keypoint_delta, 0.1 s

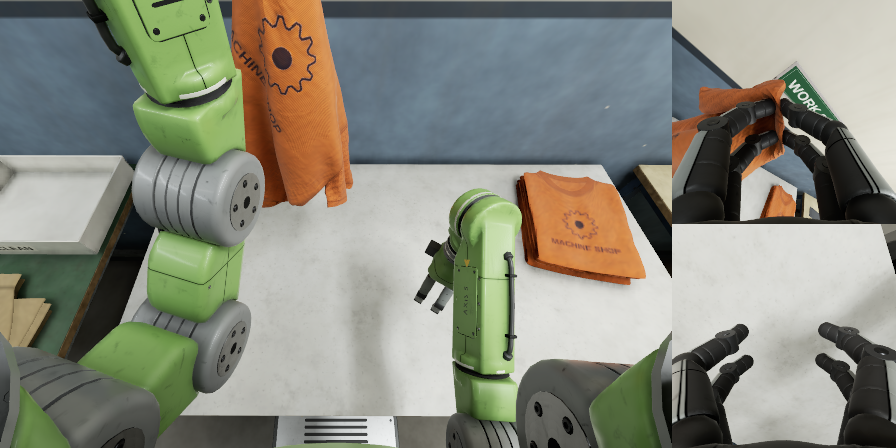R 215 628 246, 0 100 -1, -57 0 -82, 69, tips 19 -43 147, 18 43 146, -18 43 146, -18 -43 146. L -83 28 481, 14 33 93, 67 -73 16, 0, tips 19 0 146, 18 -16 145, -18 -13 145, -18 2 147. Base. Head 0 57. Camera 814, 0 84 54, 100 0 0

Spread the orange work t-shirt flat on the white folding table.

R500500500502500503497500496t500500500i500500500m500501500r500500500 L498457497507485503505483506t499470477i500543472m500543470r500458464 B500500500
